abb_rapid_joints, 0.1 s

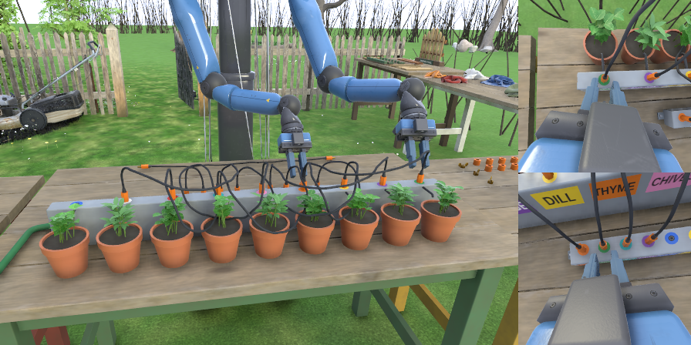R joints -45 17 74 -31 -64 49, 555 108 81, 65 0 -76, 3 -100 3, 24. L joints 25 27 72 25 -67 -41, 690 409 151, 63 -13 -77, -22 -98 -2, 24. Torso joints 749. Base. Camera 1506 -200 518, -90 18 -40, 18 98 2
T_ROB_R: MoveAbsJ [-44.5,17.4,74.3,-30.5,-64.0,49.2], vmax, fine, tool0;
T_ROB_R: g_MoveTo 24.4;
T_ROB_L: MoveAbsJ [25.3,27.3,71.9,24.6,-67.3,-41.1], vmax, fine, tool0;
T_ROB_L: g_MoveTo 24.4;
Set_torso [749.0];
Set_base [0.0,0.0,0.0];

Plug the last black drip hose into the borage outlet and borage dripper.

T_ROB_R: MoveAbsJ [-45.1,15.1,83.5,-26.7,-74.1,38.5], vmax, fine, tool0;
T_ROB_L: MoveAbsJ [24.6,28.1,78.2,19.6,-77.0,-42.2], vmax, fine, tool0;
